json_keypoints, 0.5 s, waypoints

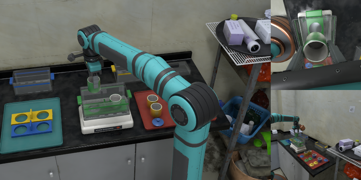R 437 436 977, 0 0 -100, 85 52 0, 55. Base. Camera -653 77 1893, 75 12 -65, 18 -98 2
{"arm": {"points": [437.5, 436.9, 1096.7, 405.4, 416.9, 976.8, 469.4, 456.1, 976.6]}, "base": [0.0, 0.0, 0.000]}

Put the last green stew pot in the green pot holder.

{"arm": {"points": [433.7, 441.6, 1038.1, 406.0, 425.2, 918.0, 461.9, 458.6, 918.2]}, "base": [-0.1, -0.2, 0.000]}
